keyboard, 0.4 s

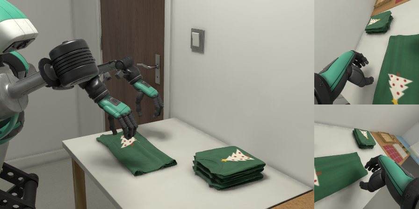R -113 467 1150, 7 99 7, 93 -4 -37, 47, tips 15 16 124, 21 77 125, 4 78 125, -13 78 121, -28 80 109. L -35 477 1365, -2 100 -4, -96 -1 28, 46, tips 15 -16 125, 21 -77 125, 4 -78 125, -13 -78 121, -28 -80 109. Base. Camera 593, 0 30 95, 100 -1 0

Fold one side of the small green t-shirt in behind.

R> a10 f6 w13 e2 L> d4 f11 s16 k1 e15 j1
